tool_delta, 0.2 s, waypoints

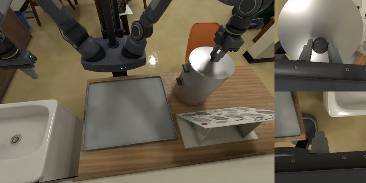R -448 444 338, 0 100 0, -99 0 -11, 0. L 361 415 432, 0 100 0, 6 0 -100, 32. Base. Camera 735, 1 86 51, 100 -1 0

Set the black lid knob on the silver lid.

R500500500500500500501 L500500502501500502515 B500500500
